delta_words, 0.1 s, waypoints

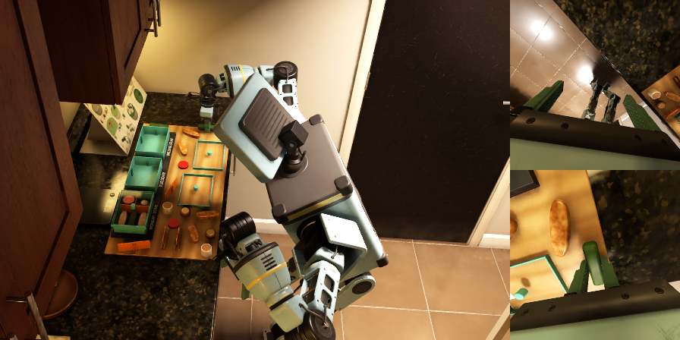R -114 1417 1803, 0 100 0, 9 0 100, 23. L 17 1238 906, 0 100 0, -50 0 86, 110. Base. Camera 1446, 4 67 74, 100 -6 0

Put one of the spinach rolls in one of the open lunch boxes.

R left 6 up 36 near 10 tipaway 0 close 1 L right 0 B500500500
